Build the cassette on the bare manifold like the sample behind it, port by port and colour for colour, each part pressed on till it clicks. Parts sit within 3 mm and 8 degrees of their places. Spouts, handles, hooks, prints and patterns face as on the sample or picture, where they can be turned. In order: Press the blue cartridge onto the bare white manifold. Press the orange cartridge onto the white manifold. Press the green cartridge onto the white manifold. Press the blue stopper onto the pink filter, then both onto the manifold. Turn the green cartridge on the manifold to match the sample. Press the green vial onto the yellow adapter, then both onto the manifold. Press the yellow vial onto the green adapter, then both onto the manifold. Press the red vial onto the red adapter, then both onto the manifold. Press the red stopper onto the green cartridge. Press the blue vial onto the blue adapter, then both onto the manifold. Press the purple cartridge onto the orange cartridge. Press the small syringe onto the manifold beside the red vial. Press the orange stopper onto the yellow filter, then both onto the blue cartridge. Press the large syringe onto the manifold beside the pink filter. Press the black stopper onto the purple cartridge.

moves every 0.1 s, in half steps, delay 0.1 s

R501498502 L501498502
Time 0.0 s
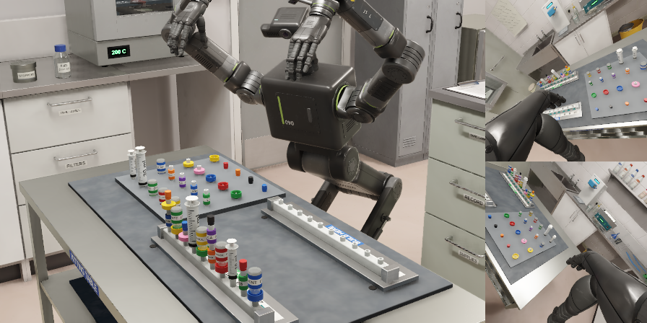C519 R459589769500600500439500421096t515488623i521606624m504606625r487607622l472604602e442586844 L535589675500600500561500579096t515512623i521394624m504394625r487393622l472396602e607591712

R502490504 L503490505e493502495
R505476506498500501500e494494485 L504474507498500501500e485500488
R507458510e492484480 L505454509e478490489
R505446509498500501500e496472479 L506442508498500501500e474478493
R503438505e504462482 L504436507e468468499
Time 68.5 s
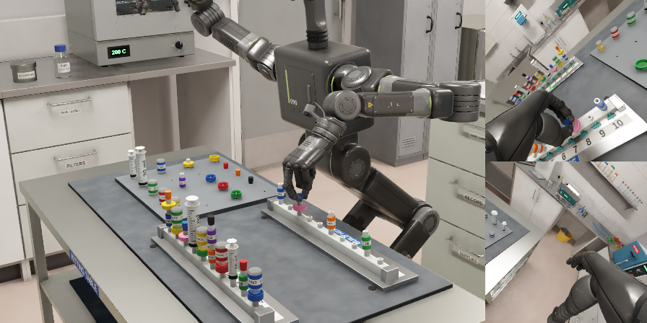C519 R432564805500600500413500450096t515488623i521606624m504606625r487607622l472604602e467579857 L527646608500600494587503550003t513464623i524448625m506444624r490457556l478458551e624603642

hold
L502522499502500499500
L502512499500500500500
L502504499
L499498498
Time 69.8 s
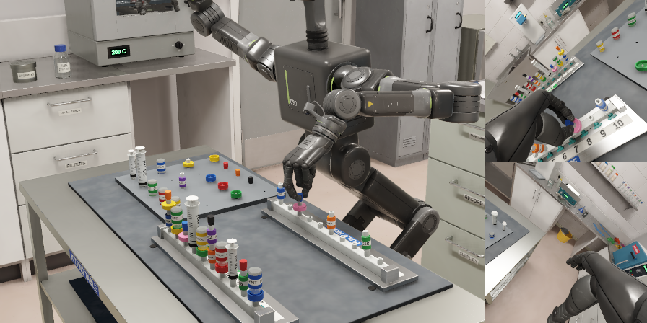C519 R432564804500600500413500450096t515488623i521606624m504606625r487607622l472604602e467579857 L527645608500600495587503550005t514465624i525447625m506443626r490457556l478458551e624602642

Lt500501500i500499500m500498500
Lt500502500i500498500m500498500
Lt500502499i500497499m500497499
L500494500t500508500i500488500m500491500r500502504l500500502
L499482498t501513500i499481500m500487500r500501503l500501503
L506472486501498502500m500488500r500502507l501502506
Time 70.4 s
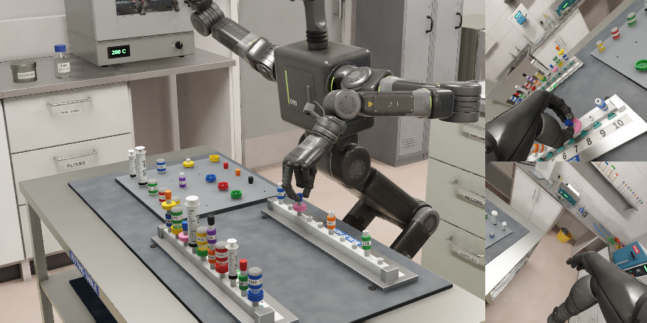C519 R432564804500600500413500450096t515488623i521606624m504606625r487607622l472604602e467579857 L527645608500600495587502550015t514469624i525441625m506438625r490457557l478458551e624602642

L518466466501494502500i499492500r500501504
L533466442502490499500r500500504l500500503e503506501
L543470422502488499500r500500502l500500502
L550478409503488501500r500500502
L555484405503486501500
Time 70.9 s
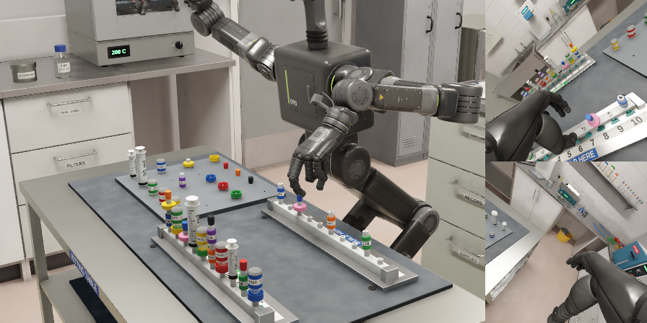C519 R432564804500600500413500450096t515488623i521606624m504606625r487607622l472604602e467579857 L535636595500600496583502556039t515480624i524426625m506426625r490459564l478460558e625603642

L554488403502486499500r500501501l500500501
L552492404502486499500r500501501
L552498404502488499500r500501501
L553504406502488499500
L547508415500488500500
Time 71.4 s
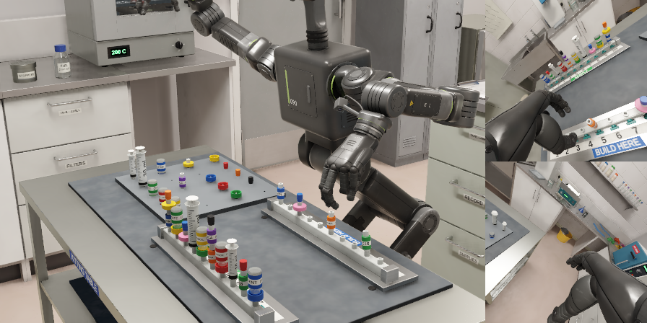C519 R432564803500600500413500450096t515488623i521606624m504606625r487607622l472604602e467579857 L549635570500600499576500565040t515481624i524426625m506426625r490460566l478460559e619606638

L539512431500490500500
L527514452500492500500
L515516472
L505512488
hold
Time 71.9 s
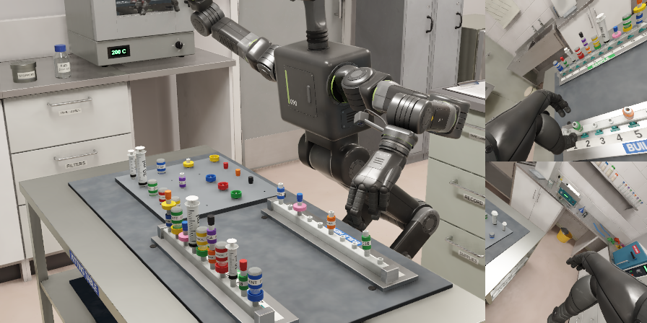C519 R432564803500600500413500450096t515488623i521606624m504606625r487607622l472604602e467579857 L557639556500600500571500570040t515481624i524426625m506426625r490460566l478460559e614609636

hold
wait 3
L499498503
hold
hold
hold
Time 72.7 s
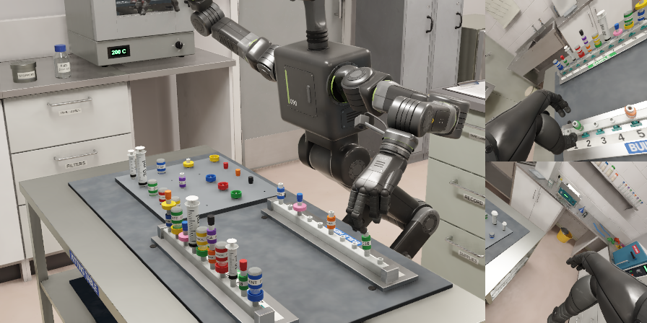C519 R432564803500600500413500450096t515488623i521606624m504606625r487607622l472604602e467579857 L557640556500600500571500570040t515481624i524426625m506426625r490460566l478460559e615609636

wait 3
L499506503
L497516504
L498530505
L497536504
L497532504
L497520504
